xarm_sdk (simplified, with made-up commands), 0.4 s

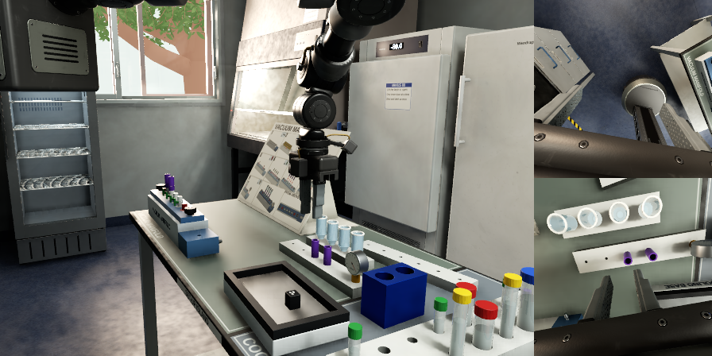R 344 -515 122, 0 0 -100, -67 -74 0, 31. L 502 384 453, 0 0 -100, 0 -100 0, 110. Base. Camera -502 -669 362, 94 28 -20, 29 -96 0
right.set_servo_cartesian([343.7, -514.7, 121.5, -179.9, 0.1, -42.4])
right.set_gripper_position(237)
left.set_servo_cartesian([502.0, 384.0, 452.6, 180.0, 0.0, 0.0])
left.set_gripper_position(850)
base.move(0.0, 0.0, 0.0)

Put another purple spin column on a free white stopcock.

right.set_servo_cartesian([340.5, -525.3, 81.8, -179.9, -0.2, -42.3])
right.set_gripper_position(245)
left.set_servo_cartesian([502.9, 384.1, 452.2, 180.0, 0.0, 0.0])
